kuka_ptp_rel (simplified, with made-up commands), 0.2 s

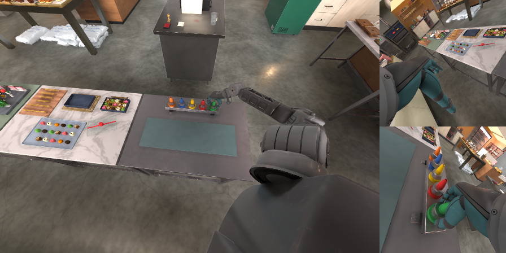R joints -40 47 34 91 74 -44 -29, 331 -641 82, -1 -1 -100, 100 -4 -1, 48, tips 15 15 124, 23 79 125, 6 79 125, -10 40 66. L joints 50 50 -26 114 51 -98 35, 553 292 437, 0 0 -100, -100 0 0, 96, tips 15 12 123, 21 -106 124, 4 -106 125, -13 -107 122. Torso joints 497. Base. Head -60 62. Camera 192 -56 819, 24 -41 -88, -86 -50 0

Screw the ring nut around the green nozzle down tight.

R: PTP_REL {A1 4.46, A2 3.25, A3 -1.92, A4 -7.89, A5 14.34, A6 -9.06, A7 -26.11}
R: GRIP(48.5)
L: PTP_REL {A1 0.00, A2 -0.04, A3 -0.03, A4 0.04, A5 -0.02, A6 -0.02, A7 0.07}
